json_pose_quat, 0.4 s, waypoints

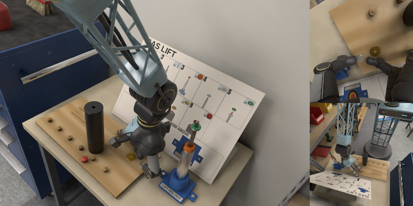R 747 -229 776, 0 1 -100, 33 94 1, 23, tips 0 -24 158, 30 125 157, 0 22 160, -30 125 157. Camera 414 -522 1393, 58 49 -65, 71 -70 11
{"arm": {"position": [0.747, -0.229, 0.776], "rotation": [0.001, 0.170, 0.986, 0.003], "gripper": 0.023, "thumb": [0.000, -0.024, 0.158], "index": [0.030, 0.125, 0.157], "middle": [0.000, 0.022, 0.160], "ring": [-0.030, 0.125, 0.157]}}

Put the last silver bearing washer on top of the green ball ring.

{"arm": {"position": [0.746, -0.230, 0.774], "rotation": [0.003, 0.165, 0.986, 0.004], "gripper": 0.013, "thumb": [0.000, -0.019, 0.158], "middle": [0.000, 0.016, 0.160]}}
